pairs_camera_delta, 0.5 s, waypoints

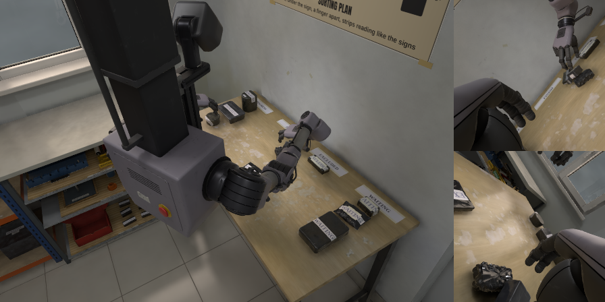R 298 -34 1508, 6 45 89, -83 -48 30, 76, tips 15 1 124, 25 93 125, 5 93 125, -11 40 67, -27 38 60. L -88 -164 1489, 29 54 79, -91 41 6, 57, tips 15 -11 124, 24 -83 126, 5 -82 125, -14 -83 122, -36 -83 109. Base. Camera 1075, -9 -75 -66

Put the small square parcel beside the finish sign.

R: position x=+3 y=+25 z=+40 rotation rx=+0.1 ry=+0.1 rz=+0.2 grip=+1 thumb thumb_x=+0 thumb_y=+0 thumb_z=+0 index index_x=+0 index_y=+0 index_z=+0 middle middle_x=+0 middle_y=+0 middle_z=+0 ring ring_x=+0 ring_y=+1 ring_z=+0 little little_x=+0 little_y=+1 little_z=+0 | L: position x=+0 y=+0 z=+0 grip=+1 thumb thumb_x=+0 thumb_y=+0 thumb_z=+0 index index_x=+0 index_y=+0 index_z=+0 middle middle_x=+0 middle_y=+0 middle_z=+0 ring ring_x=+0 ring_y=+0 ring_z=+0 little little_x=+0 little_y=+1 little_z=+0 | base forward=+0 left=+0 turn_left=+0.0
